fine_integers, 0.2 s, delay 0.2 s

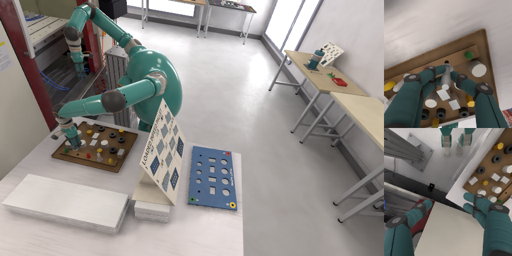R 385 -93 304, 0 -1 -100, 0 100 -1, 60, tips 0 -39 145, 12 38 147, -12 38 147. L 490 273 92, 0 -1 -100, 50 -87 1, 6, tips 0 12 145, 12 -12 146, -12 -10 146. Base. Camera 353 1147 969, -41 -62 -67, -89 43 15
38529,-9308,30423,10,-31409,130,5967,0,-3924,14544,1152,3753,14664,-1152,3753,14664,49021,27258,9228,30257,8021,-22,570,0,1165,14451,1151,-1184,14615,-1152,-1047,14588,0,0,0

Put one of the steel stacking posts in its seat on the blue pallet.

38531,-9327,30401,8,-31409,128,6027,0,-3923,14595,1152,3789,14668,-1151,3789,14668,49153,27558,19219,30246,8177,-23,0,0,163,14050,1152,-282,14322,-1152,-344,14286,-18,-4,1
